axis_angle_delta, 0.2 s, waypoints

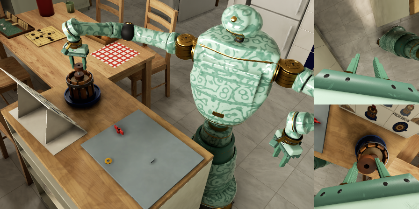R 309 -714 229, 0 0 -100, 31 -95 0, 48. L 382 300 149, 1 -1 -100, -81 -59 0, 40. Base. Camera 1224 116 1033, -69 -29 -66, -42 91 4

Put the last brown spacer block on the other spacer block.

right position: 0.1 0.0 0.1; rotation: -0.73 0.68 0.00 0.2; gripper: 3.9
base: 0.0 0.0 0.0
